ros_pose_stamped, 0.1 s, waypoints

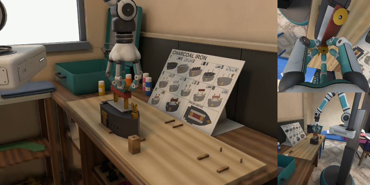R 441 121 191, 0 -1 -100, 99 -16 0, 37, tips 0 -26 146, 25 -8 147, 15 21 146, -15 21 146, -25 -8 147. Base. Camera 398 -746 428, 10 95 -29, 99 -10 -1
pose: {position: {x: 0.4410, y: 0.1210, z: 0.1913}, orientation: {x: 0.763, y: 0.647, z: -0.002, w: 0.003}}
gripper: {position: 0.0366}
thumb: {thumb_x: 0.0000, thumb_y: -0.0265, thumb_z: 0.1461}
index: {index_x: 0.0253, index_y: -0.0084, index_z: 0.1469}
middle: {middle_x: 0.0155, middle_y: 0.0214, middle_z: 0.1464}
ring: {ring_x: -0.0151, ring_y: 0.0212, ring_z: 0.1463}
little: {little_x: -0.0247, little_y: -0.0077, little_z: 0.1470}
base: {forward: 0.0000, left: 0.0000, turn_left: 0.000}

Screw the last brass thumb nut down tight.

pose: {position: {x: 0.4417, y: 0.1214, z: 0.1908}, orientation: {x: 0.431, y: 0.902, z: -0.003, w: 0.000}}
gripper: {position: 0.0358}
thumb: {thumb_x: 0.0000, thumb_y: -0.0266, thumb_z: 0.1461}
index: {index_x: 0.0248, index_y: -0.0083, index_z: 0.1465}
middle: {middle_x: 0.0159, middle_y: 0.0213, middle_z: 0.1462}
ring: {ring_x: -0.0157, ring_y: 0.0210, ring_z: 0.1462}
little: {little_x: -0.0241, little_y: -0.0077, little_z: 0.1461}
base: {forward: -0.0003, left: -0.0001, turn_left: 0.000}
